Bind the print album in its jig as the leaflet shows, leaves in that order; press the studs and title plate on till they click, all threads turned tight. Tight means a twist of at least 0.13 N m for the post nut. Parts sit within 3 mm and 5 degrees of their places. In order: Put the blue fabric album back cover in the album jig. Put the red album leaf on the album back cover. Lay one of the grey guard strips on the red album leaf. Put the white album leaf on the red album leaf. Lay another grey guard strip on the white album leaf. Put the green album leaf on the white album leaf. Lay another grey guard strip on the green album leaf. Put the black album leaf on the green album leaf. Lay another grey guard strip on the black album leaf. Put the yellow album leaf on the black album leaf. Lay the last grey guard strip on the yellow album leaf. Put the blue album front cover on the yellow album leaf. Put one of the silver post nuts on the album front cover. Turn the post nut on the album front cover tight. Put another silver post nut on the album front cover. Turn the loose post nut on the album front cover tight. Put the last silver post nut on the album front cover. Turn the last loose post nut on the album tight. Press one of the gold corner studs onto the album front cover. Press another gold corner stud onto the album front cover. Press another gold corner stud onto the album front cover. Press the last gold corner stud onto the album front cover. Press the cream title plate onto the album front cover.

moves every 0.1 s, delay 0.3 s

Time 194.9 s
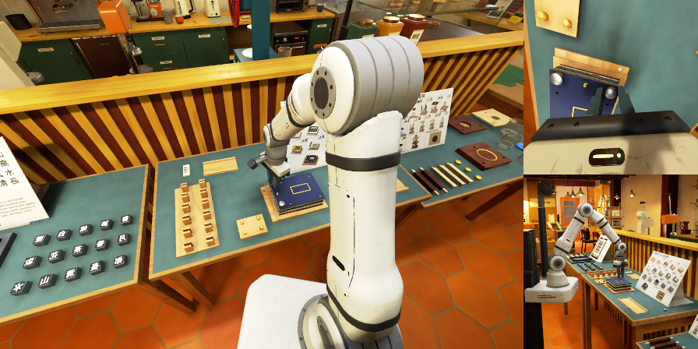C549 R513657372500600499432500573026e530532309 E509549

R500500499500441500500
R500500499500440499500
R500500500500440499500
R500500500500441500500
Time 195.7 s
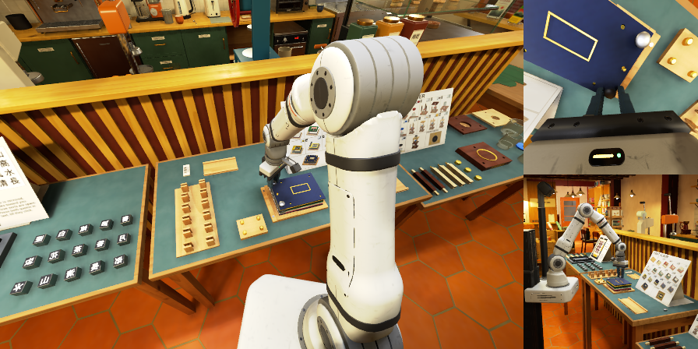C549 R513658371500600499444500417026e530532309 E509549

R500500500500441500500
R500500500500441500500
R500500500500441500500
R500500500500441500500
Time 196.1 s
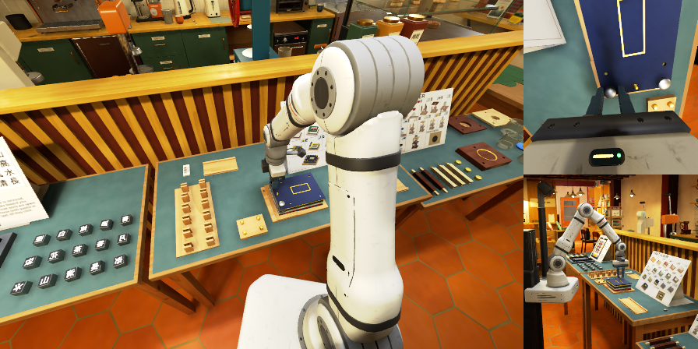C549 R513657372500600499530499405026e531532309 E509549

R500500500500441500500
R500500500500445500474
R500500500500466500500
R500500500500488500500
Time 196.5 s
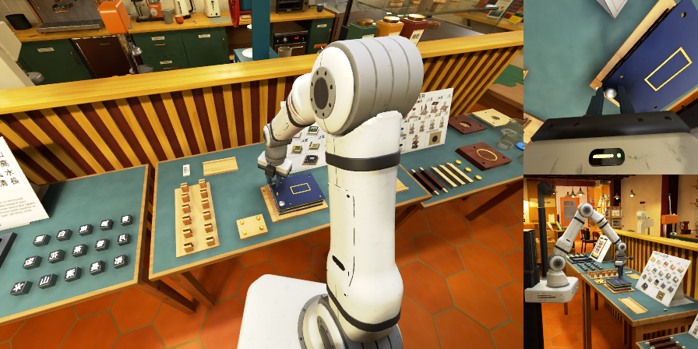C549 R513657372500600499593499463026e530532309 E509549

hold
hold
hold
R500499500500504500500
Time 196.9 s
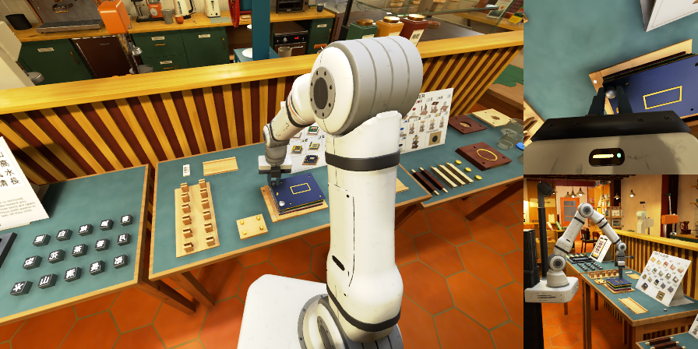C549 R513658372500600499600500505020e530532310 E509549

R500499500500525500500
R500500500500547500500
R500500500500557500500
R500500500500559500500
R500500500500559500500
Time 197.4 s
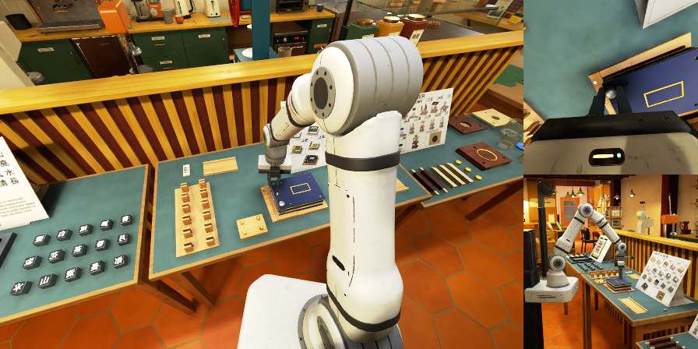C549 R513658372500600499599499489020e530532309 E509549

R500500500500559500500
R500500500500559500500
R500500500500559500500
R500500500500560500500
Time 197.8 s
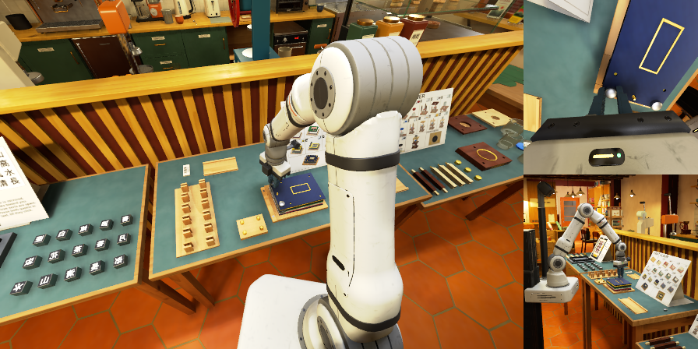C549 R513658372500600499555499416020e530532310 E509549

R500500500500560500500
R500500500500559500500
R500499500500559500500
R500499500500559500500
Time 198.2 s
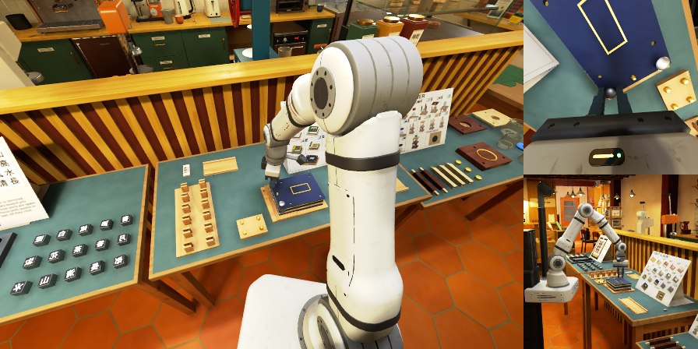C549 R513658372500600499468499405020e530532310 E509549

R500500500500559500500
R500500500500559500500
R500500500500559500500
R500500500500559500500
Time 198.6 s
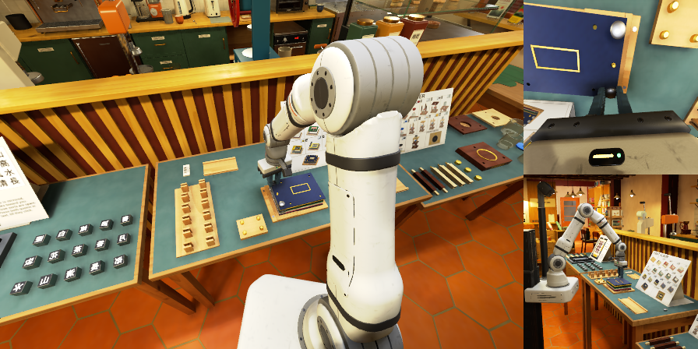C549 R513658372500600499406500465020e530532309 E509549

R500500500500559500500
R500500500500559500500
R500500500500559500500
R500500500500560500500
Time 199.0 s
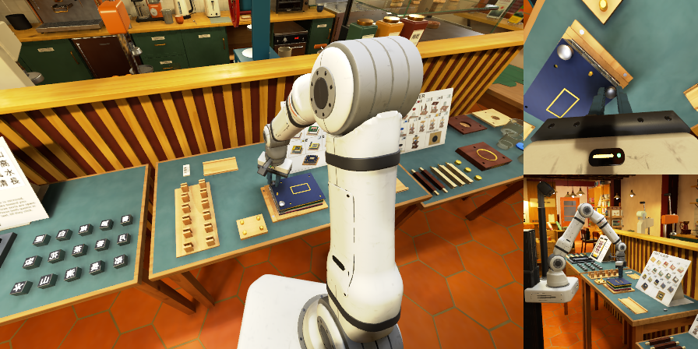C549 R513658372500600499414500551020e530532310 E509549

R500500500500560500500
R500500500500559500500
R500500500500559500500
R500500500500559500500
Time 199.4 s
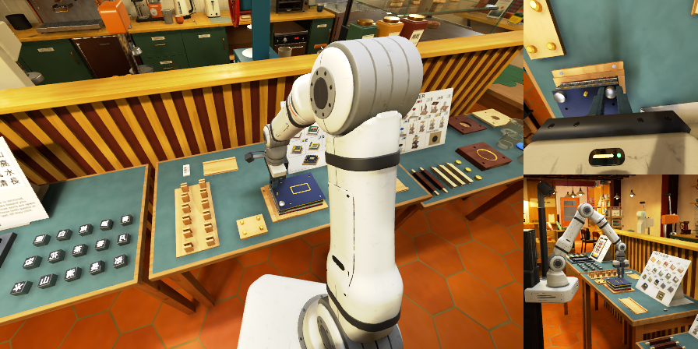C549 R513658372500600499487501599020e530532310 E509549

R500499500500555500500
R500499500500534500500
R500499500500512500500
hold
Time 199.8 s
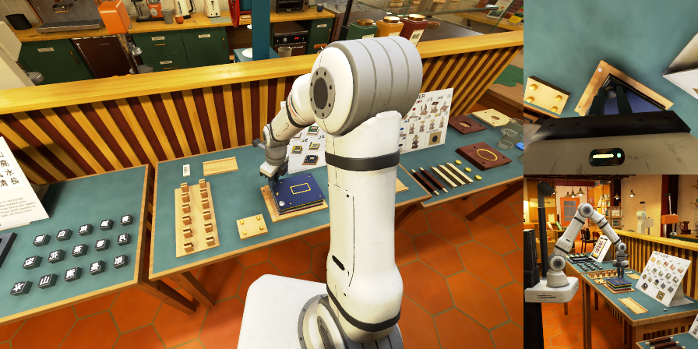C549 R513658372500600499569500572020e530532310 E509549

hold
hold
hold
hold
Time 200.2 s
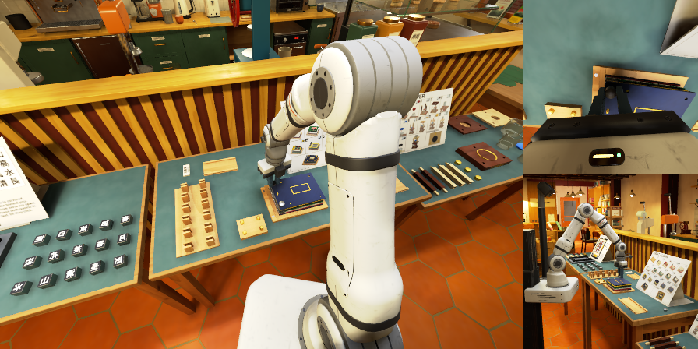C549 R513658372500600499588500548020e530532310 E509549

hold
R500498499
hold
hold
R500499500500500500510
R500499500500500500506
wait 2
R500500499500496500500
R500500500500475500500
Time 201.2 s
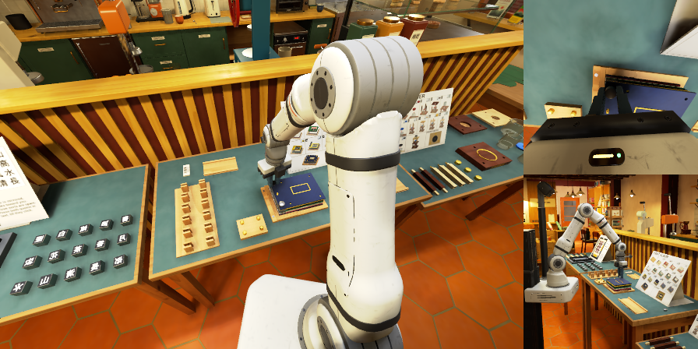C549 R513658372500600499588500548023e530532309 E509549

R500500500500453500500
R500500500499443500500
R500499500499441500500
R500499500500441500500
